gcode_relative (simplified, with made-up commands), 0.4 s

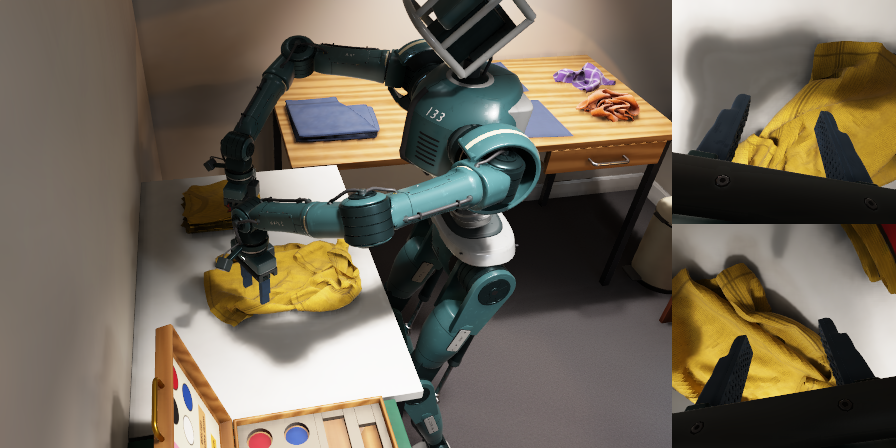R 525 -121 124, 1 1 -100, -42 -91 -2, 59. L 520 138 119, -1 2 -100, 45 -89 -2, 58. Base. Camera 591 1125 1100, -19 -76 -63, -98 22 4

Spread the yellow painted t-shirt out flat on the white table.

T1 G91 G1 X32.4 Y16.2 Z-15.3 A-0.3 B-0.4 C12.8 S59.1
T2 G91 G1 X32.4 Y-11.6 Z-14.1 A-0.4 B0.4 C-12.5 S60.7
